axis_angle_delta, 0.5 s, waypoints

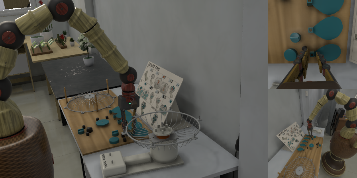R 578 -4 778, -7 1 -100, 100 3 -7, 26. Base. Camera 207 -1337 1476, 28 90 -33, 94 -32 -8

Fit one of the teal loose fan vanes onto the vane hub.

position: -0.2 0.1 0.0; rotation: -0.49 -0.87 0.01 0.6; gripper: 1.2
base: 0.0 -0.1 0.0
